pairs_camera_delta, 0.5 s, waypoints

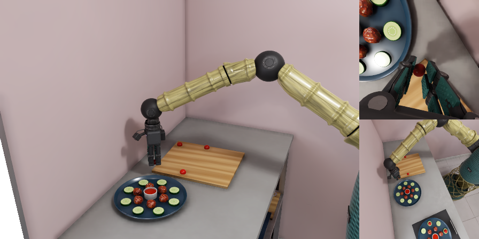R -107 169 1554, 2 91 40, -17 -40 90, 23. Base. Camera 1659, -1 -91 -41

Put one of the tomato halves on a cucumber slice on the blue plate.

position x=-73 y=+39 z=-92 rotation rx=+0.6 ry=+18.6 rz=+8.1 grip=-2 | base forward=+0 left=+0 turn_left=-0.1
